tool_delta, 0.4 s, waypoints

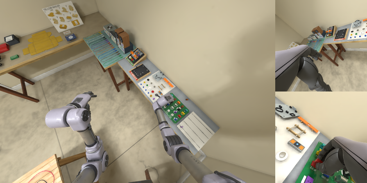R 287 879 332, 5 100 4, 80 -6 60, 6, tips 15 36 124, 21 57 125, 5 56 125, -12 43 56, -28 40 51. L -290 556 178, -7 100 6, -5 6 -100, 96, tips 15 12 123, 26 -105 124, 5 -106 125, -16 -106 122, -40 -102 103. Base. Head -6 64. Camera 930, 0 90 43, 100 0 0

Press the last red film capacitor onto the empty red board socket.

R499500504501500501494t504535481i498480491m500481489r500500500l500500500 L500500500t500500500l500500499 B500500500
